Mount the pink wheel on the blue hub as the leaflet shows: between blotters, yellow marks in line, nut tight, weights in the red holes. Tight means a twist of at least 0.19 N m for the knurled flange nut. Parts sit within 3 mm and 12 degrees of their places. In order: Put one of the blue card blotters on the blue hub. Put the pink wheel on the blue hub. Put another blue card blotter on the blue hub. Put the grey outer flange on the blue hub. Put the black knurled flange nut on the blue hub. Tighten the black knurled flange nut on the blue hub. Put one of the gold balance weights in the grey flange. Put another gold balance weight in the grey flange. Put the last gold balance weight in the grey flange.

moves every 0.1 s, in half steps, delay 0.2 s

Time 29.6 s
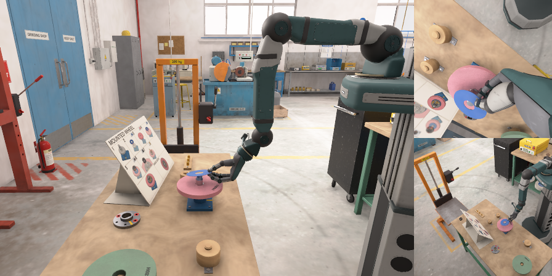C518 R504611478404525508524596488000t516540624i522552625m504550625e556482473

R502514501501500483500
R504520502
R502518501
R501510498
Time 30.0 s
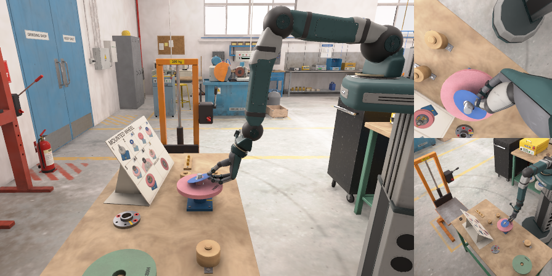C518 R504614478408539508538592488000t516540624i522552625m504550625e556479473

hold
hold
hold
R506498501t500505498i499497499m500498499
R511494500t500499500i500499500m500499500
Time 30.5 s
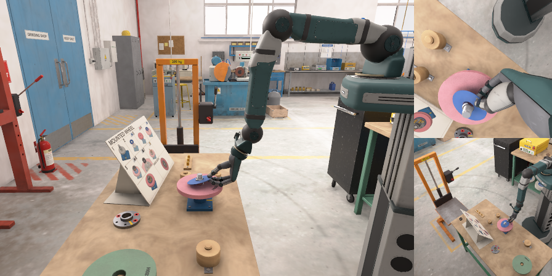C518 R504616477408539508538592488000t516540624i522552625m504550625e556481473

R524492499t500498500i500502500m500502500
R536486496500500500500t500496500i501504500m500504500
R545476495t500490500i500513501m500514501
R545464495t500487500i500516500m500514499
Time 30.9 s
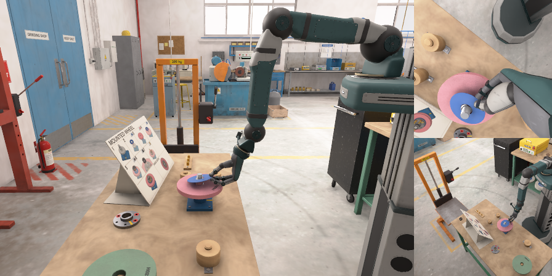C518 R508614477408539508538592488000t516537624i522553625m504551626e556480473

R536446491498500499500m500514499
R524430480496502500500i499506500
R514434447487510501500
R508446414476518501500
